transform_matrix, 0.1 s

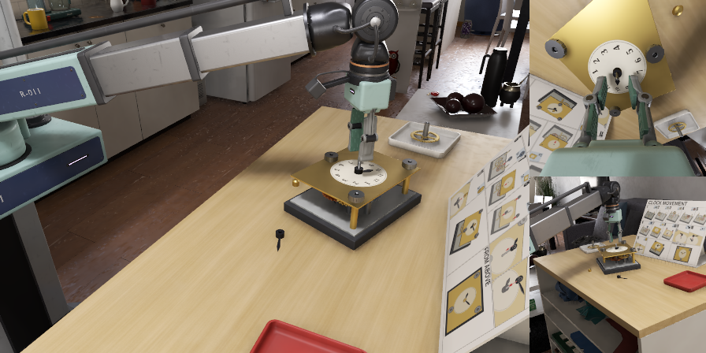R 783 269 132, 0 0 -100, -69 72 0, 32. Base. Camera 996 -444 489, -44 75 -50, 87 50 -1
matrix: -0.721 -0.693 0.002 0.783 -0.693 0.721 -0.001 0.269 0.000 -0.002 -1.000 0.132; gripper: 0.032
base: 0.000 0.000 0.000

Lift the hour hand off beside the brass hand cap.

matrix: -0.721 -0.693 0.002 0.784 -0.693 0.721 -0.001 0.268 0.000 -0.002 -1.000 0.116
